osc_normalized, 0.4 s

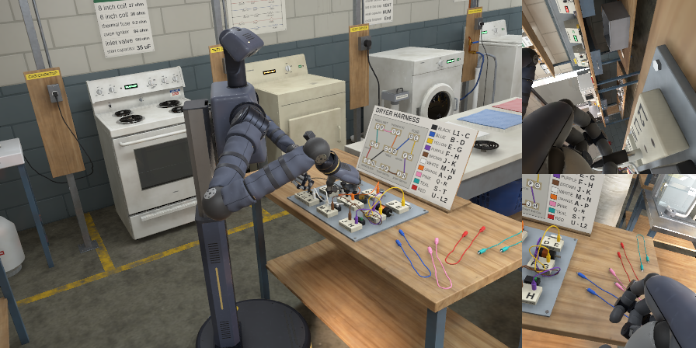R 320 -432 271, -5 34 -94, 98 17 1, 14, tips 17 27 106, 17 67 108, 7 44 74, -10 41 66, -22 39 60. L 316 79 59, 59 -66 -46, 72 69 -5, 1, tips 17 -35 106, 19 -56 108, 7 -45 62, -10 -43 55, -23 -42 50. Base. Camera 11 -1659 865, 5 92 -38, 99 -9 -8

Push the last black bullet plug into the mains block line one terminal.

[0.000, 0.000, 0.000, 0.000, 0.000, 0.000, 0.71, 0.000, 0.000, 0.000, 0.000, 0.000, 0.000, 0.000, 0.000, 0.000, 0.000, 0.000, 0.000, 0.000, 0.000, 0.000, -0.003, 0.004, -0.038, 0.009, 0.013, -0.001, 1.00, 0.000, 0.000, 0.000, 0.000, 0.007, -0.007, 0.000, 0.000, 0.000, 0.001, 0.000, 0.009, 0.000, 0.000, 0.000, 0.000, 0.000, 0.000]
